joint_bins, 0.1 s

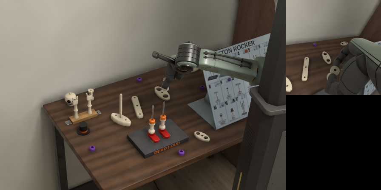R joints -78 -17 123 -42 -100 106, 289 256 214, 18 25 -95, 85 -53 2, 8, tips 22 36 128, 24 73 130, 8 54 76, -13 52 68. Torso joints 775. Base. Camera -1049 776 1216, 76 -25 -60, -28 -96 3

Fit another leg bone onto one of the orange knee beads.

118 127 128 128 126 130 0 128 128 128 128 128 128 128 128 128 128 128 128 128 128 128 128
